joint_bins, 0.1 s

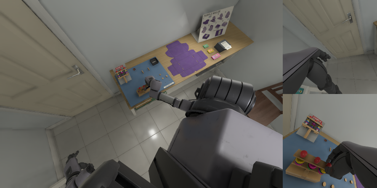R joints -20 13 91 -20 -47 58, 337 -410 982, 0 1 -100, 76 -65 0, 10, tips 15 35 124, 22 59 125, 5 61 125, -12 42 57, -27 39 52. L joints -14 6 128 4 -77 4, 390 290 1165, 0 0 -100, -100 0 0, 96, tips 15 12 123, 26 -105 124, 5 -106 125, -16 -106 122, -40 -102 103. Torso joints 776. Base. Camera 187 -45 1861, 16 -27 -95, -86 -51 0

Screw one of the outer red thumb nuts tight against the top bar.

135 122 123 117 109 153 0 128 128 128 128 129 128 128 128 128 128 128 128 128 128 128 128 128 128 128 128 128 255 128 128 128 128 128 128 128 128 128 128 128 128 128 128 128 128 128 128 128
